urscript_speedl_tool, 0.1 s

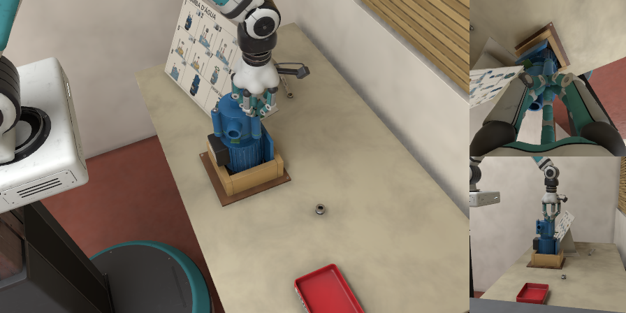R -8 689 689, -6 100 5, -88 -3 -47, 10, tips 0 -13 147, 12 -4 147, 8 10 147, -8 11 147, -12 -4 147. Base. Camera 973, -6 78 62, 100 8 0

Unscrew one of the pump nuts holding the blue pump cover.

speedl(in_tool([0.001, 0.007, 0.041, 0.00, 0.00, 0.00]), a=5)
rq_move(240)
set_thumb([0.000, 0.000, 0.000])
set_index([0.000, 0.000, 0.000])
set_middle([0.000, 0.000, 0.000])
set_ring([0.000, 0.000, 0.000])
set_little([0.000, 0.000, 0.000])
set_base([0.000, 0.000, 0.00])
